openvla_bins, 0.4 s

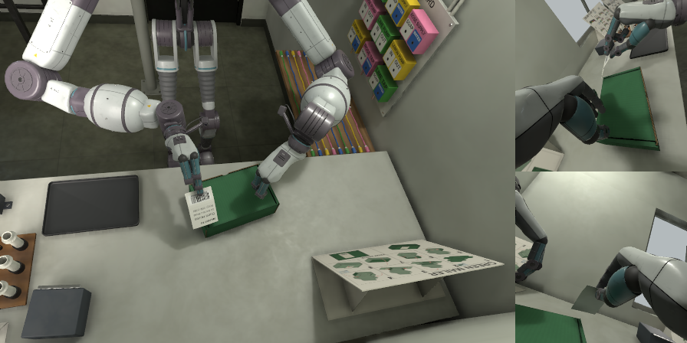R -167 50 899, 25 96 12, 18 7 -98, 0, tips 22 51 152, 25 66 155, 9 56 78. L 25 36 989, -16 49 85, 63 -61 48, 30, tips 21 -33 153, 30 -83 155, 6 -83 155. Base. Camera 1005, 16 -49 -86

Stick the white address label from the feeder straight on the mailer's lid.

181 105 154 128 128 128 0 128 128 128 128 128 128 128 128 128 128 128 128 128 128 128 64 128 128 128 128 128 128 128 128 128 128 128 128
